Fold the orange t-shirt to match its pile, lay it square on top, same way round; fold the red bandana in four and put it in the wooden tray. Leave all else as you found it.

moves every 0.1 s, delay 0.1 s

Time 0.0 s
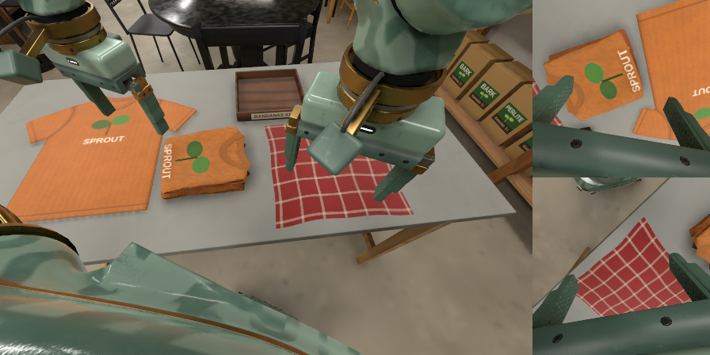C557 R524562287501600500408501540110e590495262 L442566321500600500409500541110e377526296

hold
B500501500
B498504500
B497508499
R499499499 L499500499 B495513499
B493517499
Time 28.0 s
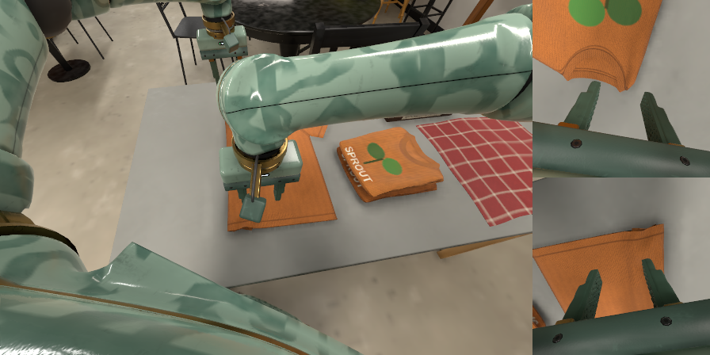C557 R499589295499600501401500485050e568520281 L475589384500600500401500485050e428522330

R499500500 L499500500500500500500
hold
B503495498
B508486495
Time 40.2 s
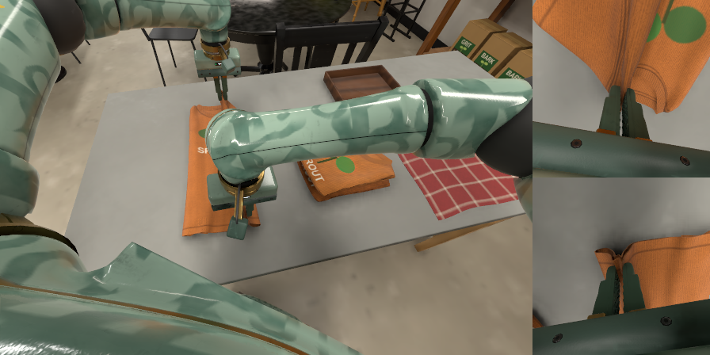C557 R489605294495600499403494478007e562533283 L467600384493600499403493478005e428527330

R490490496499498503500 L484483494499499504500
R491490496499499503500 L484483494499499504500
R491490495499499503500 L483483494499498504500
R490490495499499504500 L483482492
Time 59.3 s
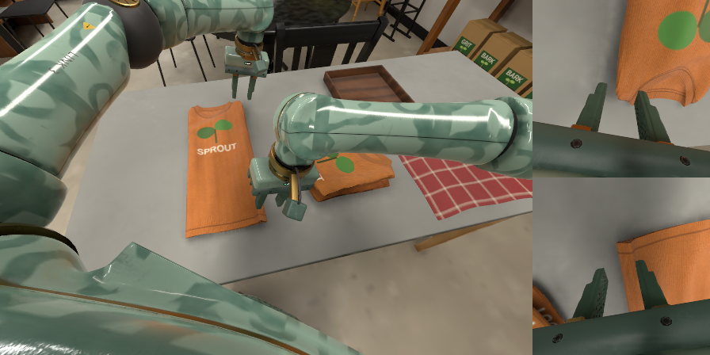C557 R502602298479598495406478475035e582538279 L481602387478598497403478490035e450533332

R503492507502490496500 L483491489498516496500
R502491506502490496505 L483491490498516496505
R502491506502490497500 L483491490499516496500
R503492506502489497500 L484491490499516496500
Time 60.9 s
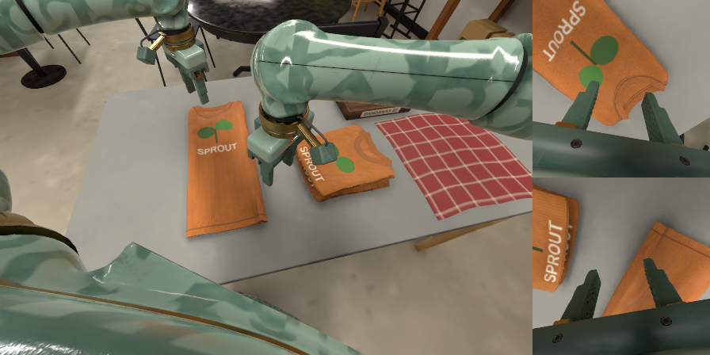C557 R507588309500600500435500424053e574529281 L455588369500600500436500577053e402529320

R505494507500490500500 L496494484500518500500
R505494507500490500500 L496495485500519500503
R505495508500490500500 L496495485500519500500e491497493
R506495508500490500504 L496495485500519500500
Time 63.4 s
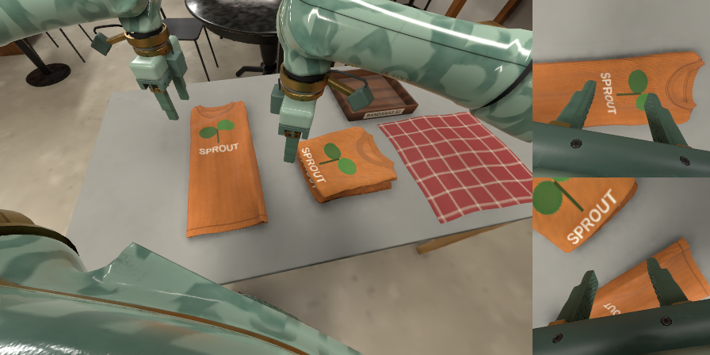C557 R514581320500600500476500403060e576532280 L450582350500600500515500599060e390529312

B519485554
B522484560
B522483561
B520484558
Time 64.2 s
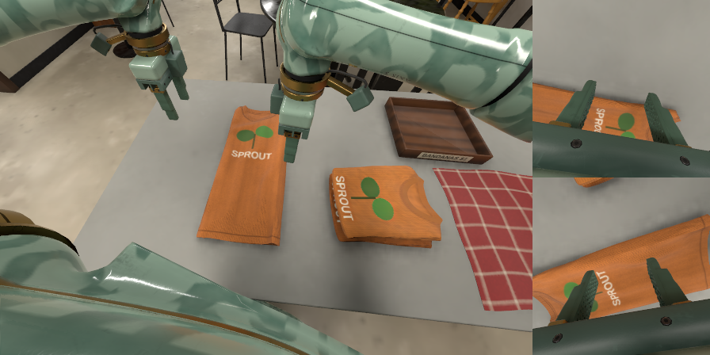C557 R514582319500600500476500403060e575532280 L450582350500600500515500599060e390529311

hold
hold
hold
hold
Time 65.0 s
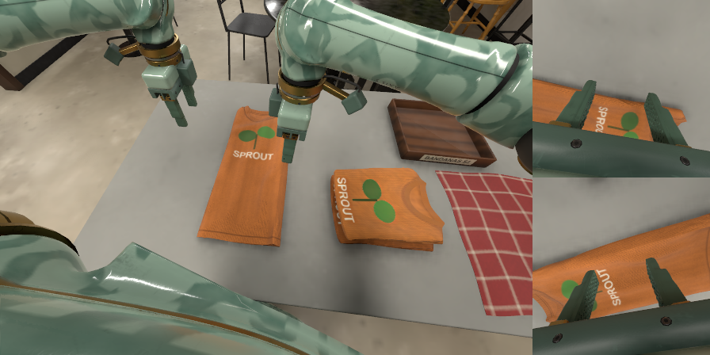C557 R514585321499600499478499402059e574535281 L454585348500600500515500599060e392530313

R495518510501497501500 L526519486500500498500
R495519511501497502500 L526519486
R495519511501497502500 L527519486500499498500
R495519511501497501500 L527518486
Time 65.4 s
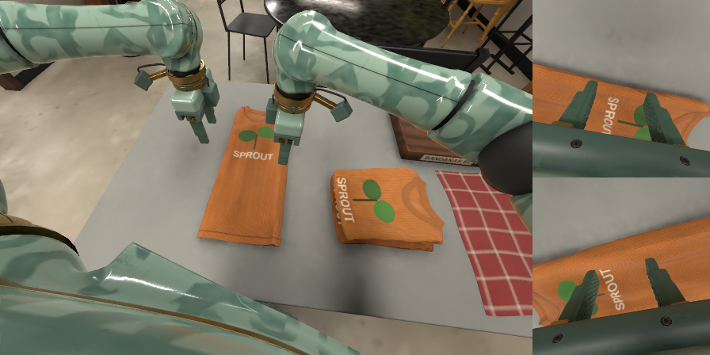C557 R511594327496600500483499401057e570542282 L466594341503600500514500599057e397532317

R495519511501497501500 L527518486499499498500
R496518510501497501500 L525517487
R498511506 L515511492500500499500
hold
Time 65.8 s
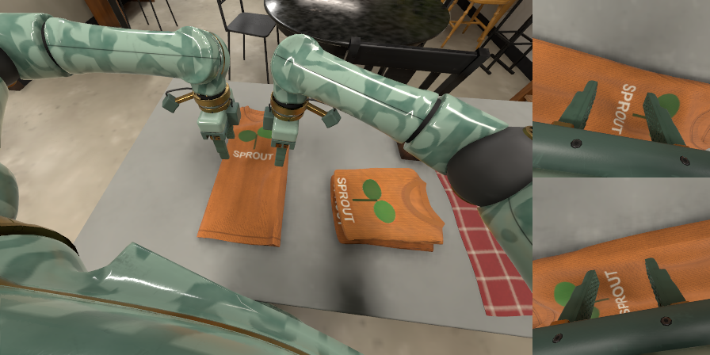C557 R510602331495600500487500401057e566548282 L477601336504600499513500599057e404535322

L500500498500500499500
L500499499
R501501500 L500501500
R500507500 L500507500
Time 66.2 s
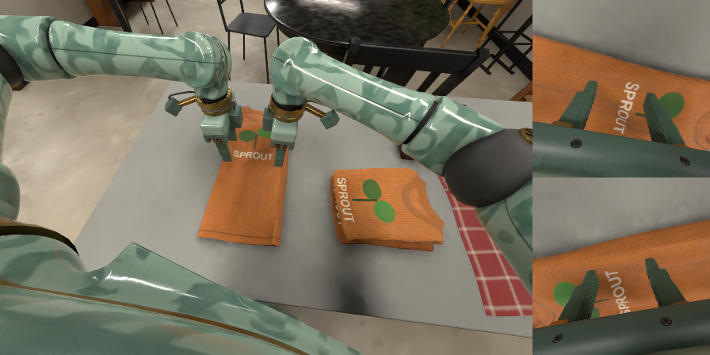C557 R510602332495600501487500401057e565548282 L477602336505600499513500599057e405536323

R500514500 L500515499500500501500
R500519500500500499500 L500519498
R500518500 L500518498501500501500
R499513499500500499500 L499513499
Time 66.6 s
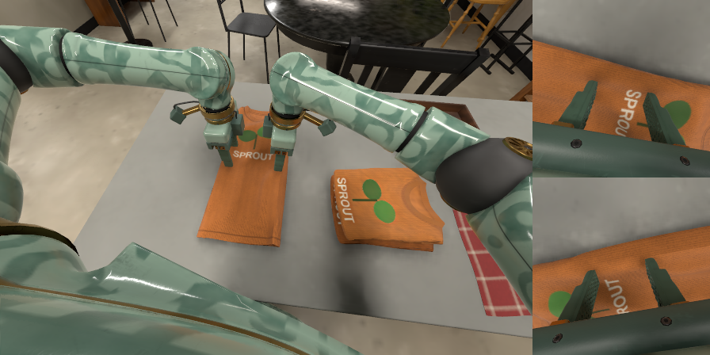C557 R510608332496600501487500401057e565551282 L477608335504600499513500599057e406538323

R500507499 L499508499
R500505500500500500497 L500505499500500500497
R500505500 L500504499500500500509
R500505499 L500504500
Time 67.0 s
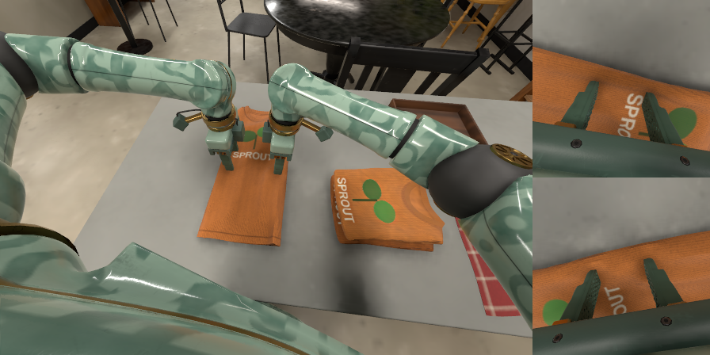C557 R510612332496600501487500401054e564554281 L477612335504600500513500599056e407540323

R500505499 L500505500e502499501
R500505500 L500505500
R500505500 L500506500
R500505500500500500503
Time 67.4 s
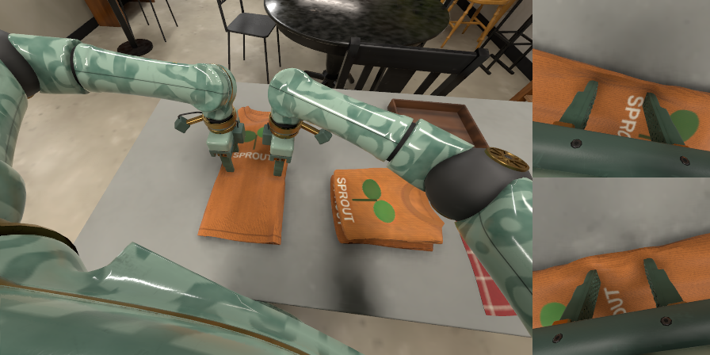C557 R510613332496600501487500401054e563555281 L477613336504600500513499599056e407540324

R500505500500500500503
hold
R500505500500500500497
hold
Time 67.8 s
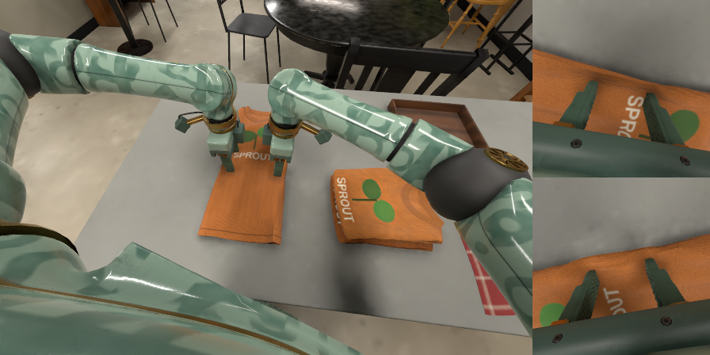C557 R510614332496600501488500401054e563555281 L477613336504600500513500599056e407540324

hold
R500505500500500500497 L500505499500500500495
hold
R500504500500500500494 L500505500500500500494
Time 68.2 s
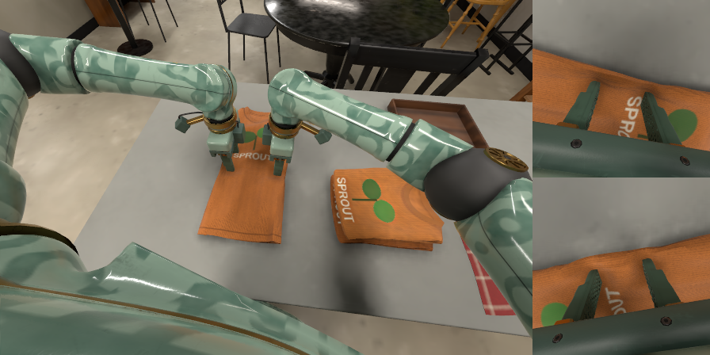C557 R509614332496600501488500401051e563555282 L477613336504600500513499599051e407540324

hold
R501505500500501500495 L499505500500500500495
hold
R501505500500500500495 L499505500500499500495
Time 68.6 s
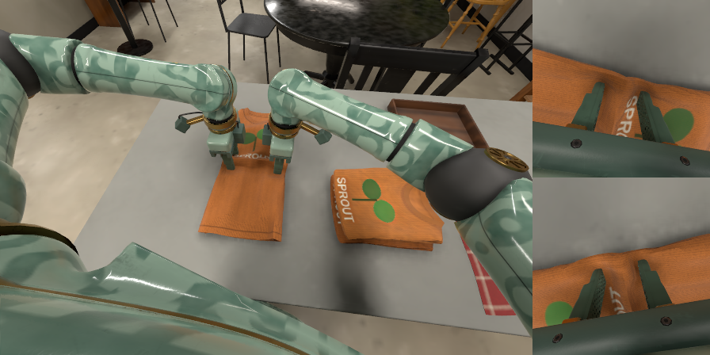C557 R509614332496600501487500401041e563555281 L477613336504600500513499599041e407540324

hold
hold
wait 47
R500505501500500499494 L500505500499500500494
hold
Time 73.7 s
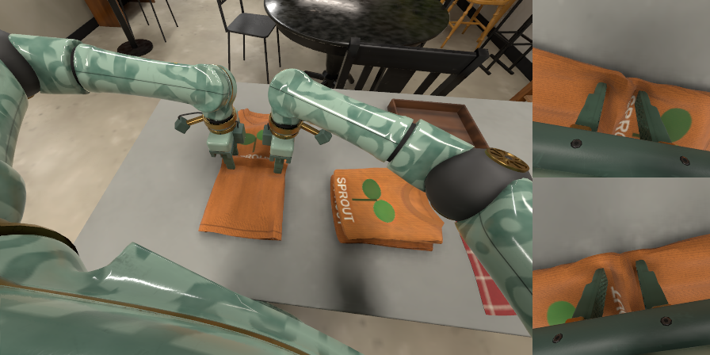C557 R509614332496600501487500401036e563555281 L477613336504600500513499599036e407540324

hold
hold
R501505500500500500495 L499505500500500500495
hold
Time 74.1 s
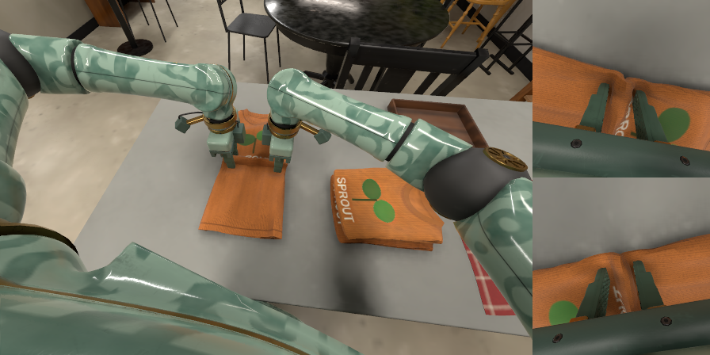C557 R509614332497600501487500401030e563555282 L477613336504600500513500599031e407540324

R501505500500500500494 L499505500500500501494
hold
R501505501500500500494 L500505500500500500495
hold
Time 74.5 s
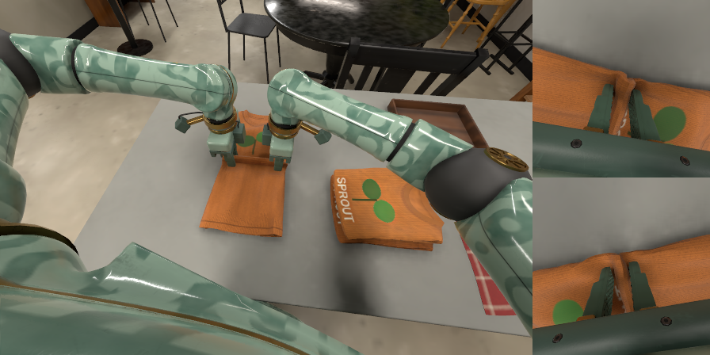C557 R509613332496600501487500401021e563555282 L477613336503600500513499599021e407540324

R500505500500500500495 L499505500499500500494
hold
R501505500499500500496 L499505500500500500496
hold
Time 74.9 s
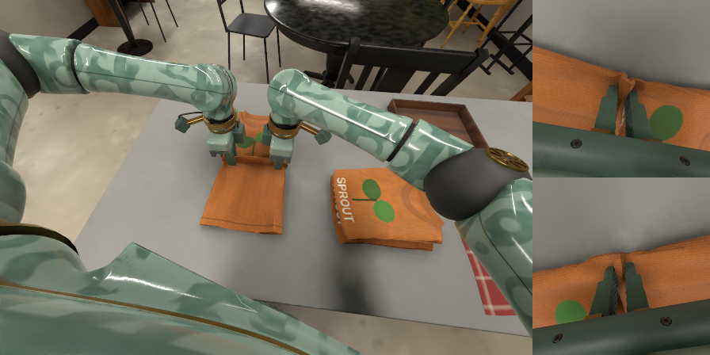C557 R509613332496600501487501401011e563555281 L477613336504600500513500599011e407540324

hold
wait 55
R501501500 L499501501
R501497500 L499497501
R501493501 L499494500
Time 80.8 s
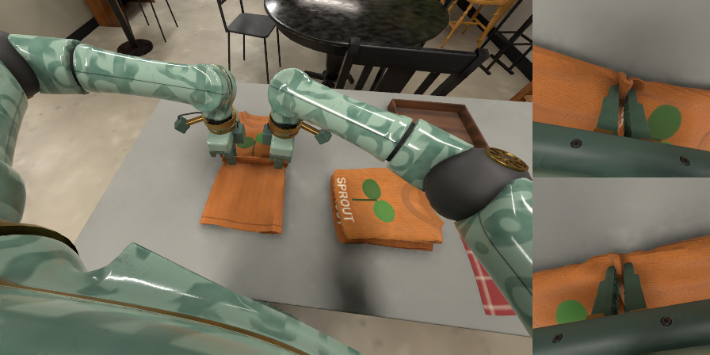C557 R510613332496600500487500401008e563555281 L477613336504600500513499599008e407540324

R500490500 L500491499
R500489499 L500489499
R500489499 L499488500
R501485500 L499485500
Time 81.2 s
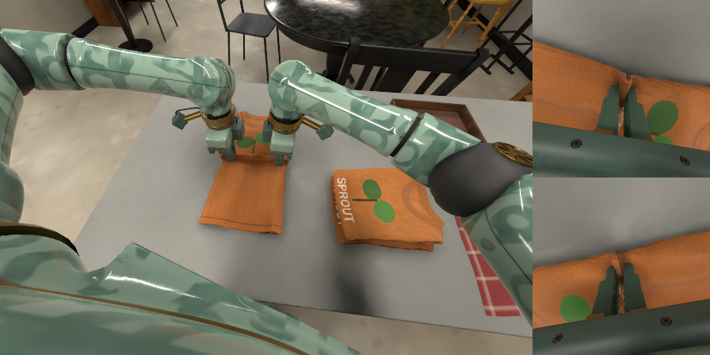C557 R510610332496600500487500401008e564553281 L477610335504600500513499599008e406539323

R500480500 L500480500
R500477499 L500477500
R500476499 L500477499
R500477499 L500477499
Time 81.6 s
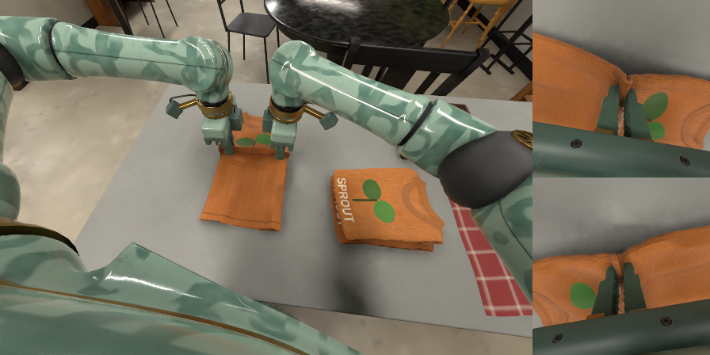C557 R510602332496600500487500401008e565548282 L477602335504600500513499599008e405535323

R500477500 L500476499
R500477500 L500476500
R500477499 L500477500
R500477499 L499477500
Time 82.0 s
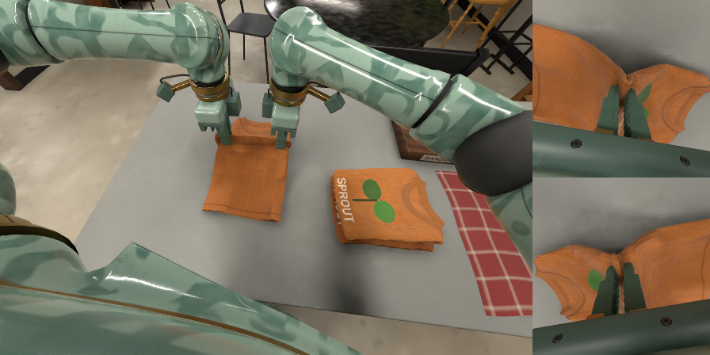C557 R510592332496600500487500401008e565542283 L477592335504600500513499599008e405530322

R501477499 L500477499
R500477500 L500477499
R500477500 L500477500
R500477499 L500477500
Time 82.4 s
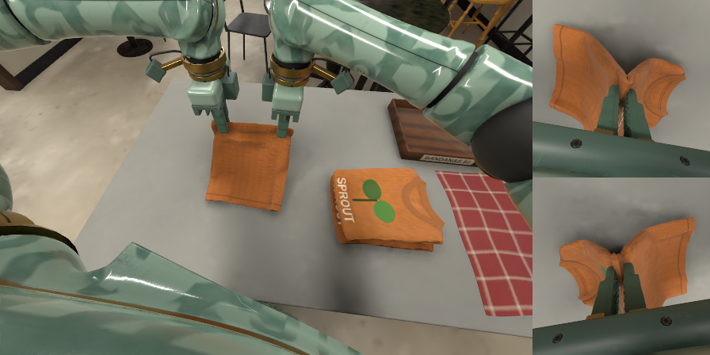C557 R510583332496600500487500401008e565536283 L477583335504600500513499599008e405526321

R500476499 L500477499
R500476499 L500476499499500501500
R500478499 L500477499
R500481499 L500481500
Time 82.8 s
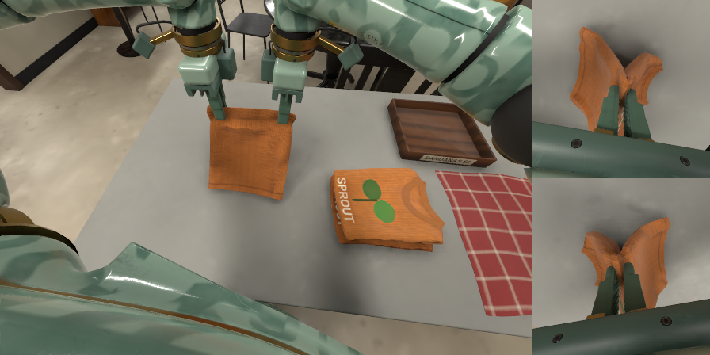C557 R510573332496600500487500401008e564529283 L477573335504600500513500599008e405521321

R500484499 L499484499
R500486499 L499485499
R500486500 L500486499
R500486500 L500486500
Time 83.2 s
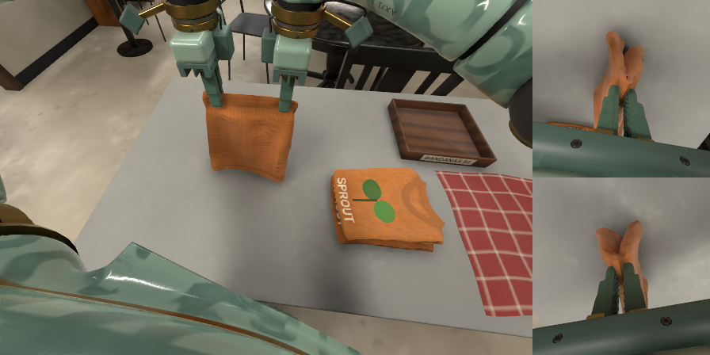C557 R510567332496600500487500401008e563524283 L477566335503600499513500599008e405517320

R500486500 L500486500
R500486499 L500486499
R500486499 L500486499
R500485499 L500486499
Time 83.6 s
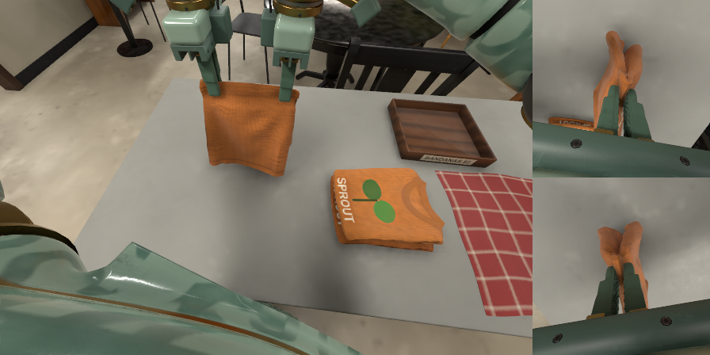C557 R510561332496600500487500401008e562521282 L477561336503600499513500599008e406514320

R501486499 L500486499
R500486499 L500486499
R500487499 L500486500
R500491500 L500491500
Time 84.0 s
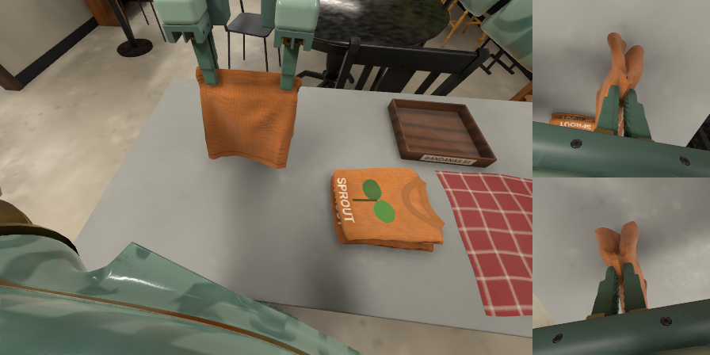C557 R510554332496600500487500401008e561517281 L477554335503600499513500599008e407511319

R500496500
hold
hold
hold
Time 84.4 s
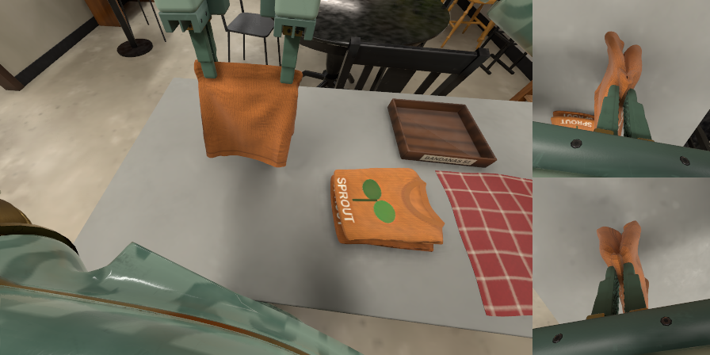C557 R510552332496600500487500401008e560515281 L477552336503600499513500599008e407510319

hold
hold
hold
hold
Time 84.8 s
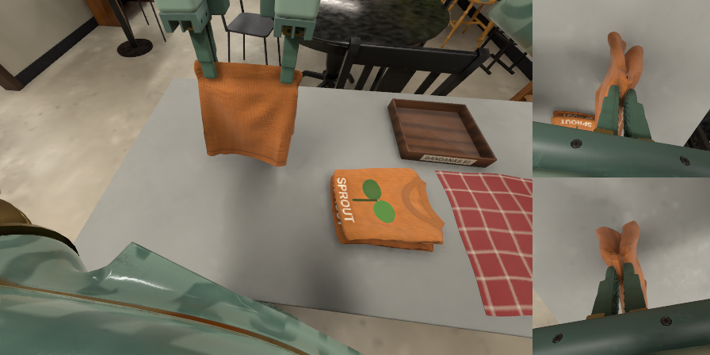C557 R510552332497600500487500401008e560515281 L477552336503600499513500599008e407510319

hold
hold
hold
hold
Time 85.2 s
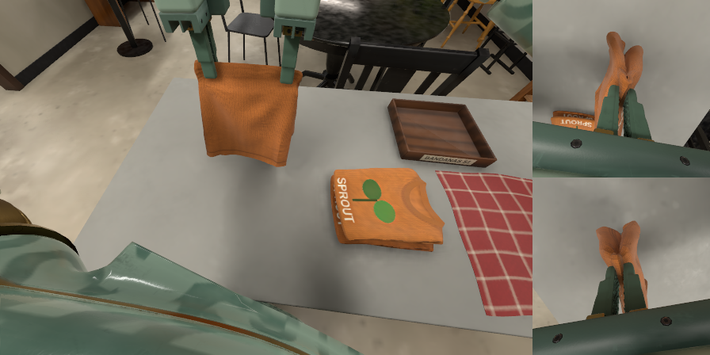C557 R510552332496600500487500401008e560515281 L477552336503600499513500599008e407510319

hold
hold
hold
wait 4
B500495499
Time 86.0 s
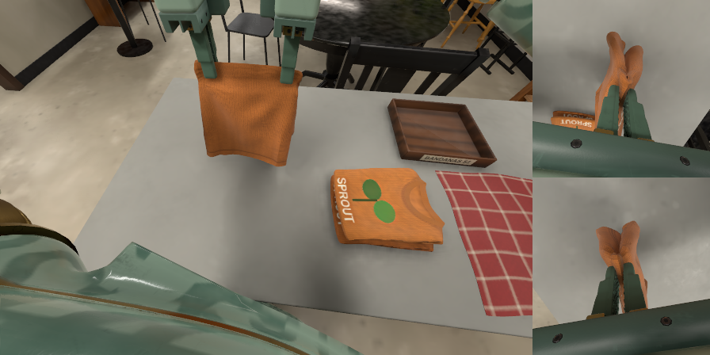C557 R510552332496600500487500401008e560515281 L477552336503600499513500599008e407510319

B499482497
B498467494
L504498497 B497454491
B497446489
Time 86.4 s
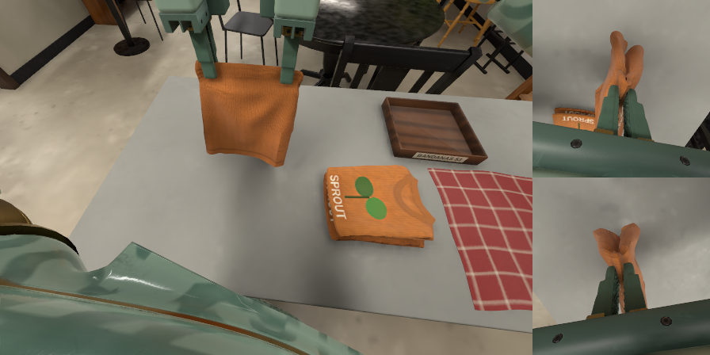C557 R510552332497600500487499401008e561515280 L477552335504600499513500599008e408510318

B497444489
B497449490
B498458491
B499472494
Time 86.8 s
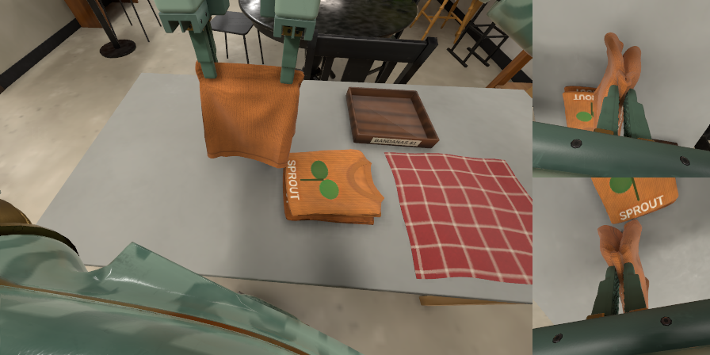C557 R510552332496600500487500401008e562515280 L477552336503600499513500599008e409510318

hold
hold
hold
hold
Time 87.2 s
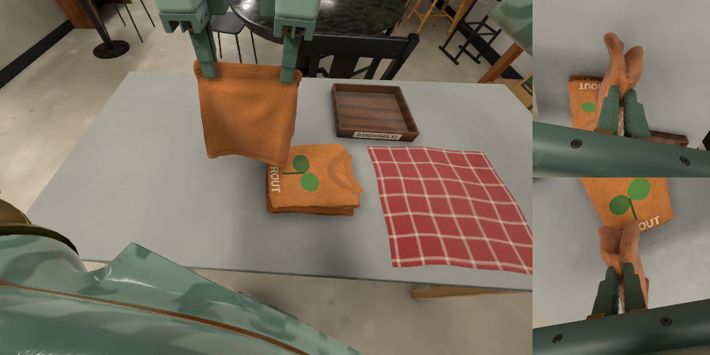C557 R510552332496600500487500401008e560515281 L477552336503600499513500599008e407510319

hold
hold
hold
hold
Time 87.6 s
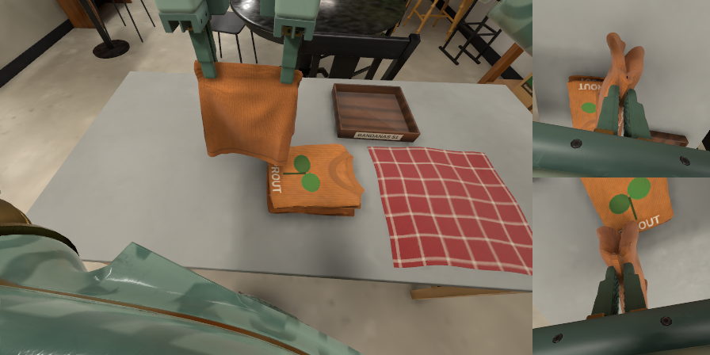C557 R510552332496600500487500401008e560515281 L477552336503600499513500599008e407510319

hold
hold
hold
hold
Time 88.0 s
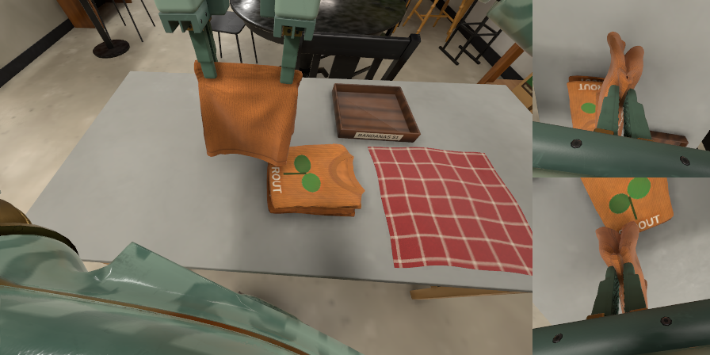C557 R510552332496600500487500401008e560515281 L477552336503600499513500599008e407510319

R506499494500506500500 L510499500500506500500
R513498490500512500500 L519499501500512500500
R518498488500514500500 L525498502500514500500
R517498488500514500500 L525498502500514500500
